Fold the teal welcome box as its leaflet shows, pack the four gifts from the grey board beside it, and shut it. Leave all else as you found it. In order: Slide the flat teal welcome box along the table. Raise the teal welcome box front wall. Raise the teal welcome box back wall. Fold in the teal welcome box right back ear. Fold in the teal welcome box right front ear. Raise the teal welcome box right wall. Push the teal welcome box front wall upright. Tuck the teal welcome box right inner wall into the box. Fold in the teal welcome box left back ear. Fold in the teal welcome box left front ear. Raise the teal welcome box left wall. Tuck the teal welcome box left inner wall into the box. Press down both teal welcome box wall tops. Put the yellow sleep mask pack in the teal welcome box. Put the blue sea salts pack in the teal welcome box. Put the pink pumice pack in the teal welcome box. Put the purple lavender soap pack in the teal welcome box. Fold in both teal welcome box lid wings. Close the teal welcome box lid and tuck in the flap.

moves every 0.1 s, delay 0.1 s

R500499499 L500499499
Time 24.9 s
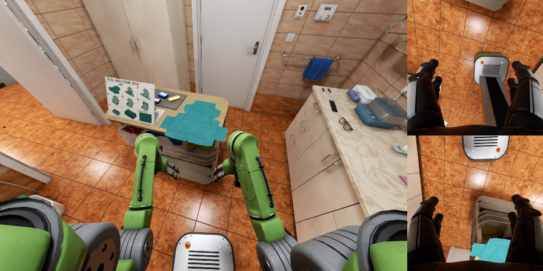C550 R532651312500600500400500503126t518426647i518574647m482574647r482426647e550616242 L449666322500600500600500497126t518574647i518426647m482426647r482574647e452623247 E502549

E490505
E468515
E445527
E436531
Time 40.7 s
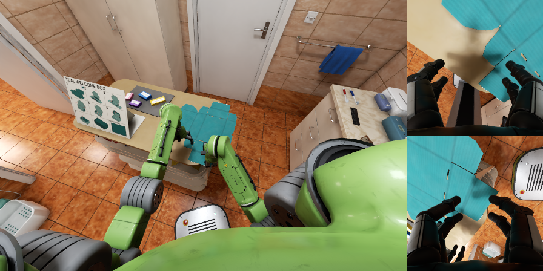C558 R508666320487594531515533407049t518467647i518533647m482533647r482467647e555630239 L468668341500600500592499538110t518563647i518437647m482437647r482563647e456612265 E486557

R500500499500499500500
hold
R499500500
hold
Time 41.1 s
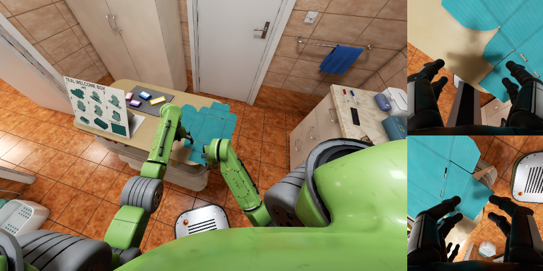C558 R508666319487594531516533407049t518467647i518533647m482533647r482467647e556630237 L468668341500600500592499538110t518563647i518437647m482437647r482563647e456612264 E486557

hold
R501499498 L501498497
hold
L500499498
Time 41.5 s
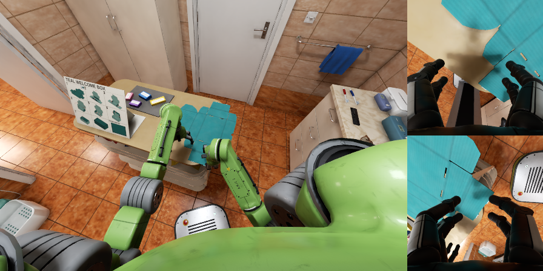C558 R508666319487594531516533407049t518467647i518533647m482533647r482467647e555630238 L468668341500600500592499538110t518563647i518437647m482437647r482563647e456612264 E486557

R500500499
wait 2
B500499501
B500495504
B501490508
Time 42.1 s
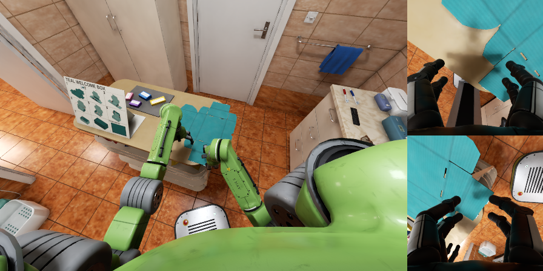C558 R508666319487594531516533407049t518467647i518533647m482533647r482467647e556630238 L468668341501600500592499538110t518563647i518437647m482437647r482563647e456612264 E486557

B501484513
B501477517
B501471522
B502466526
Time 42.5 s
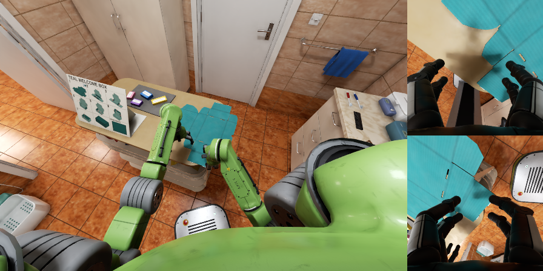C558 R509666319487594531516533407049t518467647i518533647m482533647r482467647e558630239 L468668341501600500592499538110t518563647i518437647m482437647r482563647e458612265 E486557

B503462531
B503457534
B503452537
B504448541
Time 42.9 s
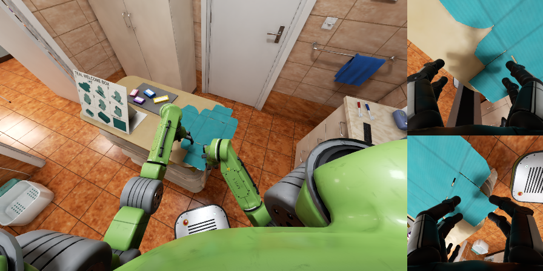C558 R508666319487594531516533407049t518467647i518533647m482533647r482467647e558630239 L468668341501600500592499538110t518563647i518437647m482437647r482563647e458612265 E486557

B505445544
B505442546
B505439548
B505436550
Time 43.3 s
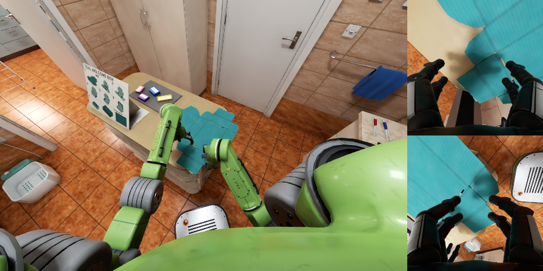C558 R508666320487594531516533407049t518467647i518533647m482533647r482467647e559630240 L468668341501600500592499538110t518563647i518437647m482437647r482563647e458612265 E486557

B505435551
B506434552
B506433553
B506433553
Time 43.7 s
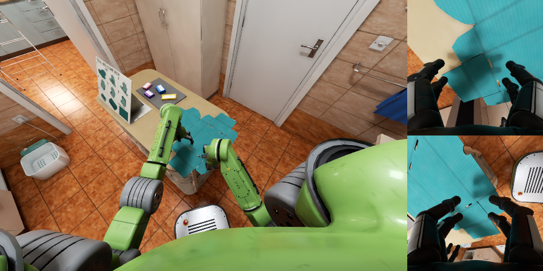C558 R508666320487594531516533407049t518467647i518533647m482533647r482467647e559630240 L468668341500600501592499538110t518563647i518437647m482437647r482563647e458612265 E486557

B506433553
B506434552
B505436550
B505439548
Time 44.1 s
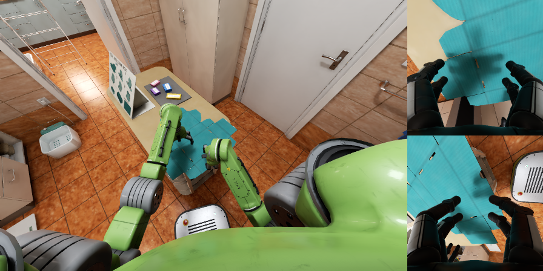C558 R508666319487594531516533407049t518467647i518533647m482533647r482467647e558630240 L468668341500600500592499538110t518563647i518437647m482437647r482563647e458612265 E486557

B505441547
B505444544
B504447542
B503451539
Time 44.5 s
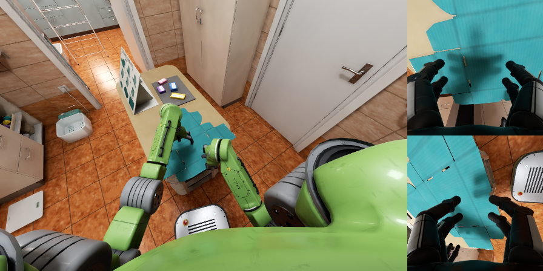C558 R508666319487594531516533407049t518467647i518533647m482533647r482467647e557630239 L468668341500600500592500538110t518563647i518437647m482437647r482563647e457612265 E486557

B503455535
B503460531
B502466527
B502471523
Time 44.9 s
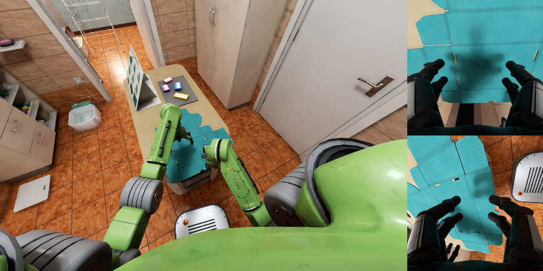C558 R508666319486594531516533407049t518467647i518533647m482533647r482467647e556630238 L467668341500600500592500538110t518563647i518437647m482437647r482563647e456612264 E486557

B501476519
B501482515
B500488510
B500493505
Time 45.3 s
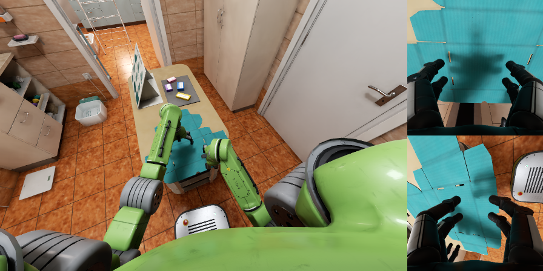C558 R508666319486594531516533407049t518467647i518533647m482533647r482467647e555630237 L467668340500600500592500538110t518563647i518437647m482437647r482563647e455612264 E486557

hold
hold
R499501497501499500500 L499501499
R500511487505493498500 L499512500
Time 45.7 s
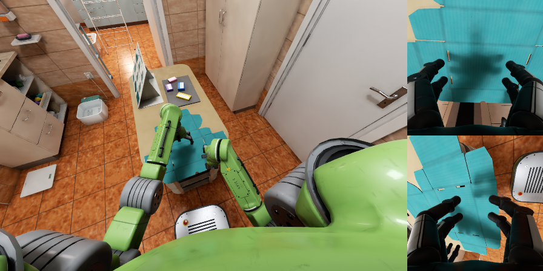C558 R508666319487594531516533407049t518467647i518533647m482533647r482467647e556630237 L468668341500600500592499538110t518563647i518437647m482437647r482563647e456612264 E486557

R501521477508487496500 L498523501500501500500
R502527477508488497500 L498528500
R501528484506491499500 L498527500
R499530493 L498523500
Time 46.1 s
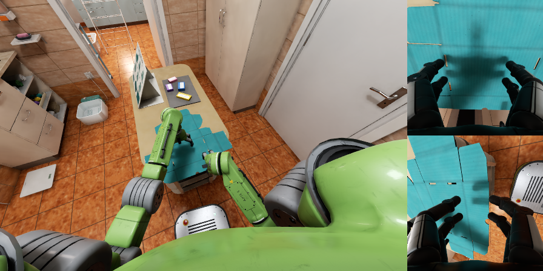C558 R508675312485591538531541414049t518467647i518533647m482533647r482467647e566630228 L467678341500600500593500537110t518563647i518437647m482437647r482563647e455616265 E486557

R498530499501499500500 L498518500500501500500
R498519501 L498514500
R500507499 L499513499i500501500
L498514498500500500500
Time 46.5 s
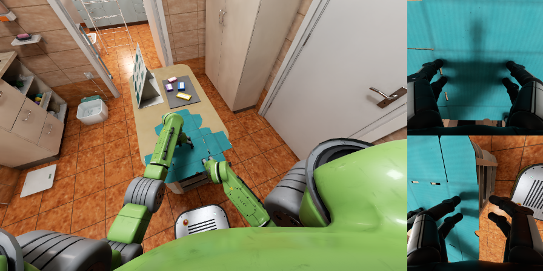C558 R508685312485591539533542416049t518467647i518533647m482533647r482467647e567631228 L467683342500600500593500537112t518563647i518435646m482437646r482563647e455617267 E486557

Li500503501
Lm500501501
Li500503501r500499500
Li500504501
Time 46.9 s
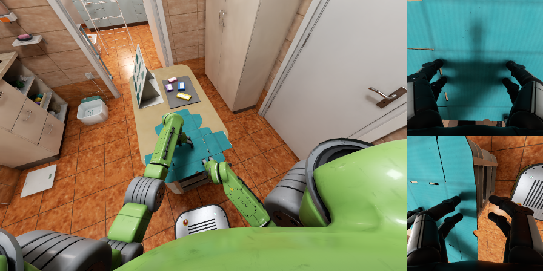C558 R508685312484591540533542416049t518467647i518533647m482533647r482467647e567631229 L466683343500600500593500537112t518563647i518435646m482437646r482563646e455617267 E486557

hold
R498500503 Lm500501502r500499501
R498501505 Li500505501
R498501505
hold
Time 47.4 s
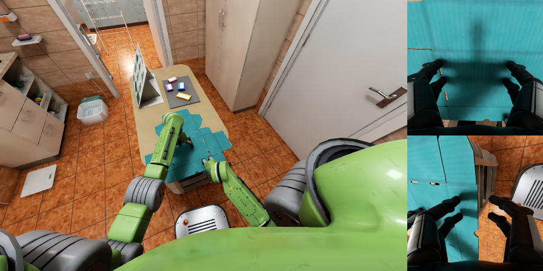C558 R508685313484591540533543416049t518467647i518533647m482533647r482467647e566632229 L466683343500600500593500537111t518563647i518437646m482436647r482563646e455617268 E486557

Li500504501m500502501
hold
Lr500499501
R497500508
R493500519
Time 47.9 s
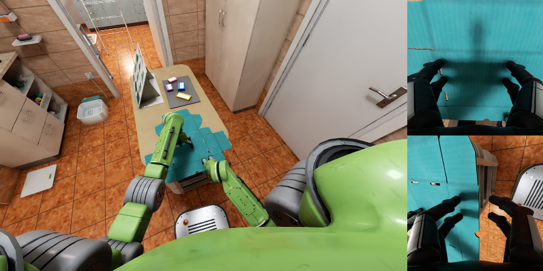C557 R507685314484591540533542416049t518467647i518533647m482533647r482467647e565632230 L466683343500600500593500537110t518563647i518437646m482437647r482563646e455617268 E486557

R491493524
R492483520499500499500
R494475516
R494470516499500499500
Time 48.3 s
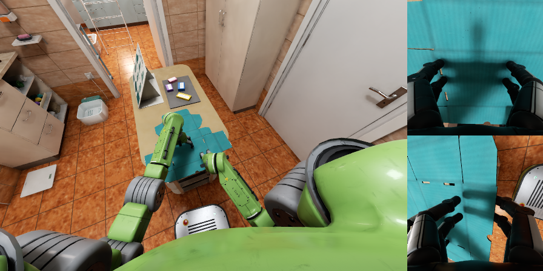C558 R505679321485591538533541415053t518467647i518537647m482537647r482467647e559634236 L466683343500600500593500537110t518563647i518437646m482437647r482564646e455617268 E486557

R491470521498500499500i500496500m500495500 Lm500502501
R489474526498500499500i500494499 Lr500498502
R487481531498500499500i500493499m500493499
R486489534i500492499m500491499
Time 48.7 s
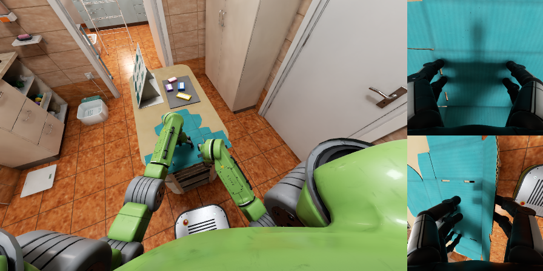C558 R501669330486592536534538414054t518467647i518537647m482538647r482467647e550633247 L466683343500600500593500537110t518563647i518437647m482437647r482564647e455617268 E486557

R486497534499500499500i500492499m500491499 Li500503501
R488504531499500499500i500491499m500491499 Lr500497501
R491506524499500500500m500491499
R495504513i500492499m500491498 Lm500502501
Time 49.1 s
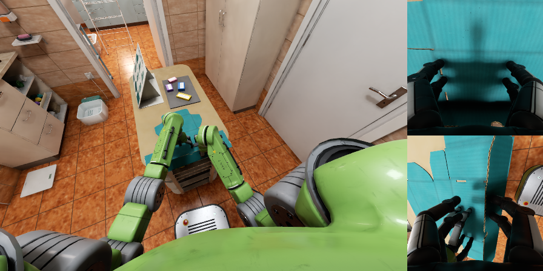C558 R497670341487593533534536413050t518467647i518533647m482534647r482467647e543633258 L466683343500600500593500537110t518563647i518437647m482437647r482564647e455617267 E486557

hold
R499501502m500494499 Lr500497500
hold
R499494500500500499500t500495500i500503500m500503500r500495500
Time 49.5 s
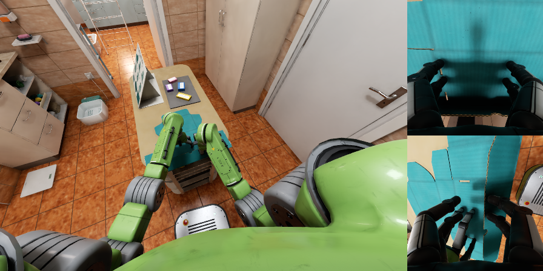C558 R497670342486593534534536413047t518467647i518530646m482530646r482467647e543633258 L466683343499600500593500537110t518563647i518437647m482437647r482564646e455617268 E486557

R500481495499500499500t500490500i500510500m500510501r500490500
R497475491494509500500i500513500m500512501
R490480491486526501500i500511500m500511500 Li500503501m500503501r500496501
R485488493481541503500i500506500m500507500 L498511497
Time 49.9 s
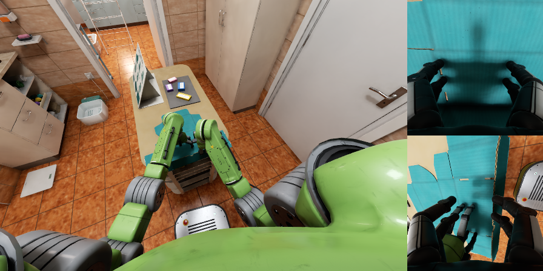C558 R495662338491596526519528406067t518458647i518541646m482541647r482458647e540630262 L466683343499600500593501537110t518563647i518437647m482437646r482564646e455617267 E486557

R485495495481547503500i500502500m500502500 L498505497500500499500r500496502
R487500496484549503500 L494494497500500498500t500494500i500506500m500506500r500492501
R489503496488551502500 L487480497501500496500t500489500i500511500m500511500r500487501
R492508495492552501500e491495511 L476468497504500492500t500489500i500511500m500511500r500489500e494496495
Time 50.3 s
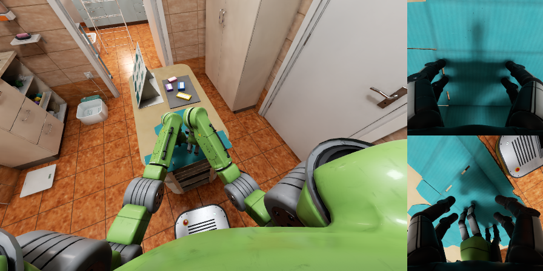C558 R491661334498600507450505413070t518457647i518544646m482544647r482458647e533626270 L464679341502600500593498538099t518558647i518443647m482443647r482557647e455616263 E486557

R495512494494552500500e494496507 L464466494506500486500t500492500i500511500m500511500r500490500e480496484
R497522494495543500500e497506503 L455470492508500482500t500495500i500512500m500512500r500489500
R498535496497527500500 L450475493508500480500t500496500i500511500m500511500r500489500
R499542498499513500500 L451479495508500479500t500494500i500512500m500512500r500489500
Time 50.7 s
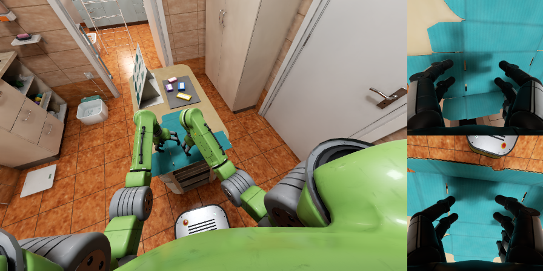C558 R489671333501600499410500457070t518457647i518544646m482544647r482458647e532628273 L447667340525596511589473536076t518549647i518457647m482457647r482544647e445615258 E486557

R499537499501506501500 L455481497508500479500t500492500i500512500m500512500r500489500
R500528498503503502500 L462487497509501480500t500491500i500506500m500510500r500489500
R502516497507501503500 L469491496511502481500t500491500i500505500m500505500r500495500
R502506496512500505500 L476496496515502482500t500489500i500504500m500504500r500496500
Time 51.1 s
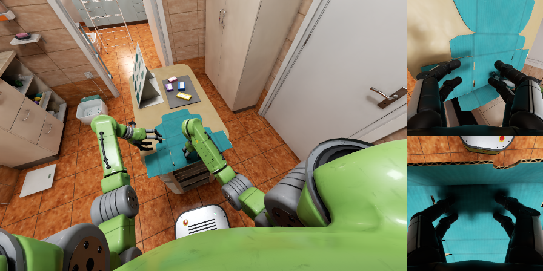C558 R489682333498600503407500463070t518457647i518543646m482543647r482457646e535635269 L432660338553582523577443529057t518539647i518467647m482468647r482532647e436614256 E486557

R503504495515500505500 L480502497518502484500t500494499i500512498m500511498r500489498
R503505495515499506500i500500501 L483508500520503486500t500482496i500529491m500529491r500471491
R503505495515499506500 L486513502520503486500t500497500i500499500m500499500r500501500
R503506496516500505500 L490515503520503486500i500491502r500509502
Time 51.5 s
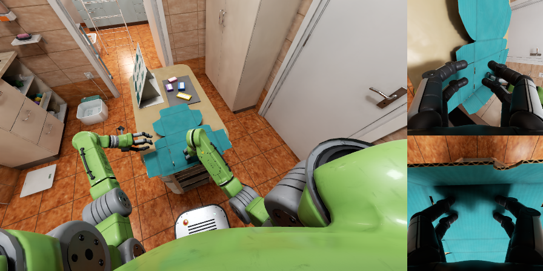C558 R489682333490596525407500463070t518457646i518543646m482543647r482457646e542639259 L424662340570559540562422506023t518524645i518486643m482486643r482514643e429619255 E486557

R503506496516500506500i500500501 L492515502520503486500
R503506497512499504500i500500502 L493515502520503486500r500507501
R502506499506500502500 L494515502520503486500
R501506500502500500500 L495512502516502489500
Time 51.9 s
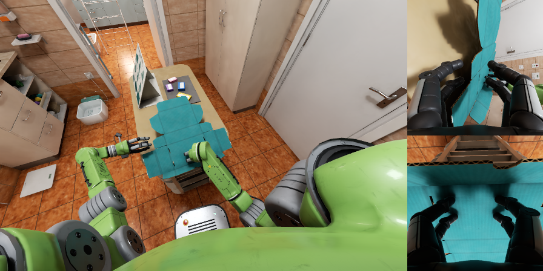C558 R489682332483590540407499463069t518457647i518543646m482543647r482457646e549641250 L421668341582529549544413479043t518530647i518470647m482470646r482530647e421623259 E486557

L497506502508500495500
hold
R502506501
Ri500502501r500501501
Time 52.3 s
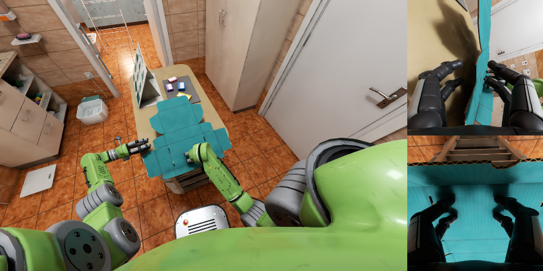C558 R489682332483590540407499463069t518457647i518542647m482543647r482457646e549641250 L421669341583522551540413472044t518530647i518470647m482470647r482530647e419623260 E486557

L501500500500500500500
L503500502500501500500
L517501508498504501500
L533501515496508503500
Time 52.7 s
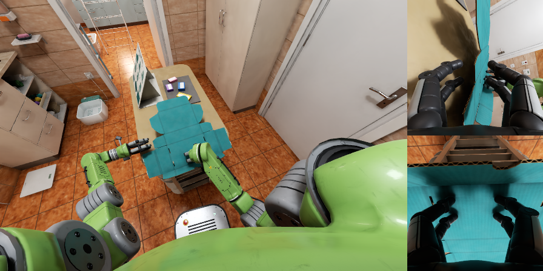C558 R489682332483590540407499463069t518457647i518542646m482543647r482457647e550641250 L424669342585523548539412472044t518530647i518470647m482470647r482530647e419623262 E486557

L541500518495510504500
Ri500502501 L540498518496509503500
L537498515497506502500
Rt500499500i500502501 L531498512500502501500
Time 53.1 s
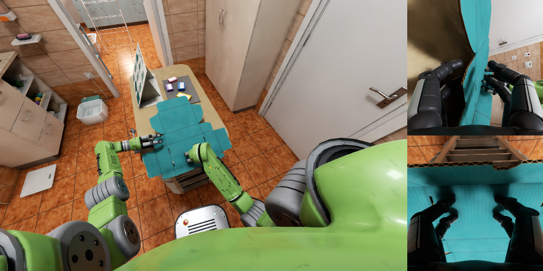C558 R489682332483590540407499463069t518458647i518543646m482543647r482457647e549641250 L440669349589529536540412472044t518530647i518470647m482470647r482530647e424622267 E486557

R501506502496500497500 L519498506505502503500
R501506504492499495500 L508499500510503506500
R501506504489499494500 L501499498513504508500
R501507504489500494500 L501501497514505508500
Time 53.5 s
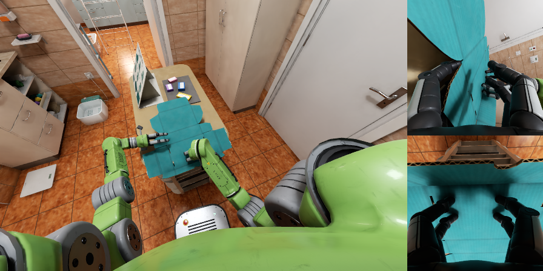C558 R490682332487594531407500463071t518457647i518544647m482543647r482458646e545640255 L445668350588531536545420460046t518530647i518468647m482470647r482530647e428624266 E486557

R500507504489499495500 L502503496515506507500
R501507504489499495500 L503505495516506507500i500504499
R501507504488500495500r500498501 L503506495516506507500i500507499
R500508504488499495500i500499500m500499501 L504506494516506507500t500504500i500507499m500496500r500504500
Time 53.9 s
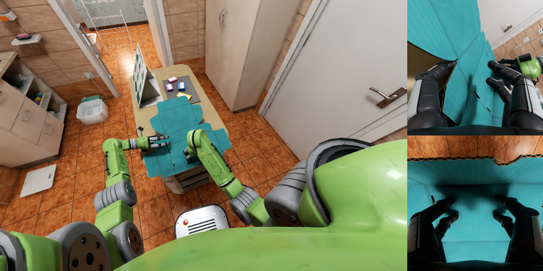C558 R490682333493598517407500463072t518457647i518545647m482544646r482458646e539638263 L446670348588532536548436440053t518530647i518461647m482470647r482530647e429626264 E486557

R501511504488499495500i500499499 L504507492517506507500t500508500i500504499m500490500r500508500
R501513503489499496500 L505508491517506507500t500508500m500489500
R502513503491500496500 L506506491517507507500i500509499m500491500
R502512502493500497500 L506504490517507507500i500512499m500494500
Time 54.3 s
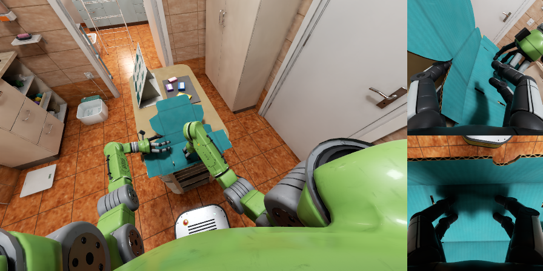C558 R489682334498600504407500463070t518457647i518543646m482543646r482457646e534635270 L447673345587533536548458423067t518538647i518455647m482460647r482537647e431629260 E486557

R503512501495499498500m500500502 L507502490519508508500i500513499m500497500
Ri500500501r500499502 L508502490519508508500i500514498m500499500
R503511500 L510502494520508508500i500514499m500501500
Ri500499501 L512504498520508509500i500514499m500502500
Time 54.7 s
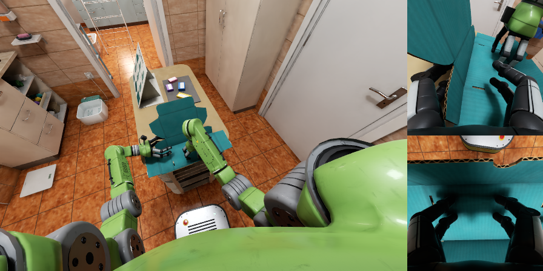C558 R489682334499600501407499462070t518457647i518543646m482542647r482457646e533635272 L449674341587533536542486410062t518538647i518460646m482457647r482538647e434632256 E486557

Rm500501501 L513505501521509510500m500504500
Rr500499502 L512506501519509509500i500511499m500504500
L509508500513506506500
Rm500502501 L506510500507503504500
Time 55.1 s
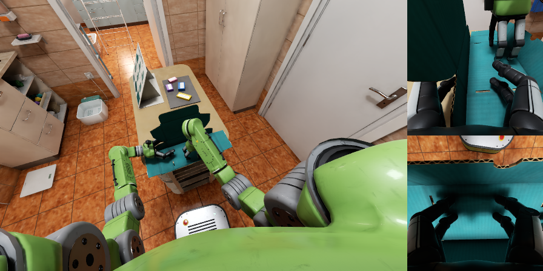C558 R489682334499600501407500462071t518457647i518543646m482542647r482457647e533635272 L453676341587534536532515407057t518538647i518465646m482461647r482538647e436634255 E486557

L503512500i500506500
L502511500
L501509499i500505500
Rr500498501 Li500505500
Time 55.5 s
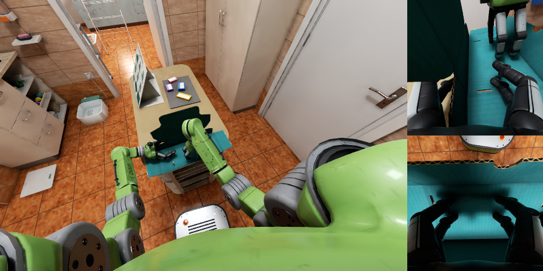C557 R489683335499600502407500462071t518457647i518544646m482543647r482458647e533635273 L453678342587534536532518407058t518538647i518465646m482461647r482538646e435634256 E486557

Ri500498501m500502500 L502509499500501501500i500505500
Li500504500
Rr500497501
R503508500t500503500i500496501m500498500r500502501 Li500504500
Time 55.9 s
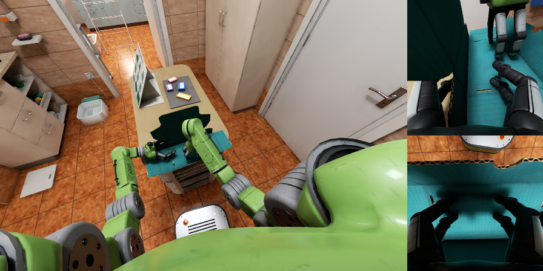C557 R489682335499600501407500462071t518457647i518544646m482542647r482457647e533635273 L453678342587533536531517407059t518538647i518464647m482461647r482538646e435634257 E486557

R505488502t500508500i500491500m500492500r500508500 Li500503500
R508465504t500512500i500488500m500488500r500512500
R511450510t500512500i500488499m500488499r500512499
R517454514499500501500t500512500i500488500m500488500r500512500e501471511 Li500503500e501503498
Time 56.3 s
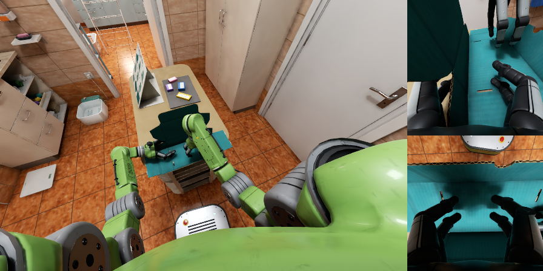C558 R492671336500600501407500462049t518468647i518533647m482533647r482468647e533630274 L453678342587533535531516406059t518538647i518463647m482461647r482539646e435634256 E486557

R530470525498500503500t500512500i500488500m500488500r500512500 Lr500498501
R542486535497500505500t500512500i500488500m500488500r500512500
R548496542497500507500t500507500i500489500m500489500r500511500
R549499545497500507500t500508497i500489496m500488496r500512496
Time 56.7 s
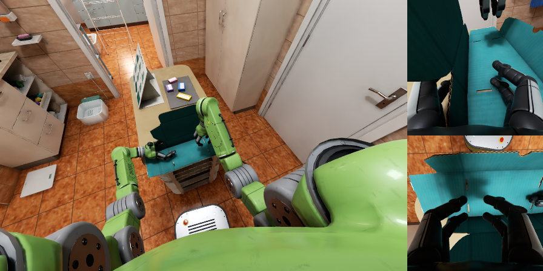C558 R507663349492600497408491462022t518482647i518520647m482519647r482481647e536624282 L453679342587533535531516407060t518538647i518462647m482461647r482539646e435635256 E486557

R545504548497500506500t500502500i500499500m500498500r500502500e513486535 Le501503498
R539508550498500506500t500502499i500496499m500496499r500504499 Lr500498501
R531513552498500506500t500511496i500483494m500483493r500517493
R521517553499500506500t500500501i500500501m500500501r500499501
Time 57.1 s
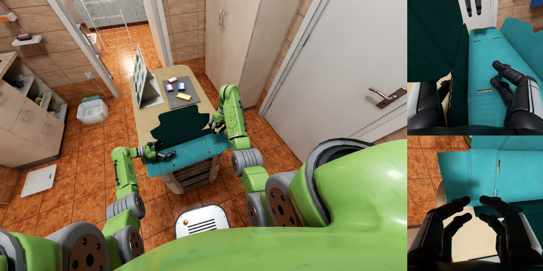C558 R523667369482598491409480463008t518487645i518512644m482511644r482490645e542618300 L453679342587533535531516406060t518538647i518462647m482461647r482539646e435636256 E486557

R505522551500500505500t500502500i500497499m500496499r500504499
R490525544500500504500t500494503i500509504m500508504r500492504
R476526528500500504500r500495502 Li500504499
R470525511501501504500 Lr500497501
